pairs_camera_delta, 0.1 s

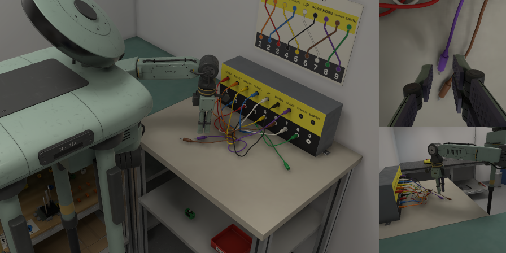R 50 -1 1624, -6 82 56, 11 57 -82, 24. Base. Camera 997, 3 -82 -58

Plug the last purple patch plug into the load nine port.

position x=+2 y=+21 z=+12 rotation rx=+0.7 ry=+5.3 rz=-4.9 | base forward=+0 left=+0 turn_left=+0.0
